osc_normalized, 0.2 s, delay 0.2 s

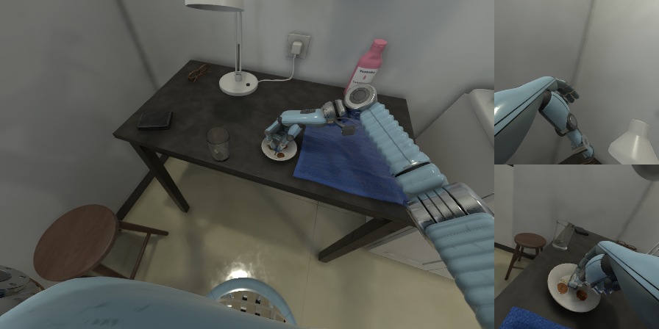R 560 -1 26, -32 12 -94, 20 98 6, 0, tips 18 80 126, 18 100 127, 6 70 80, -9 63 62, -21 62 54. L 513 317 455, 80 -35 -48, -55 -74 -38, 108, tips 16 -23 126, 25 -155 127, 7 -155 127, -11 -156 122, -28 -156 103. Camera 155 15 478, 57 12 -82, 20 -98 0

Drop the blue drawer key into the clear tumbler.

[0.002, 0.000, 0.122, 0.000, 0.000, 0.000, 1.00, 0.000, 0.007, -0.001, 0.000, 0.000, 0.000, 0.000, 0.000, 0.000, -0.003, 0.002, -0.006, -0.003, 0.001, -0.006, 0.000, 0.000, 0.000, 0.000, 0.000, 0.000, -1.00, 0.000, 0.000, 0.000, 0.000, 0.000, 0.000, 0.000, 0.000, 0.000, 0.000, 0.000, 0.000, 0.000, 0.000, 0.000]
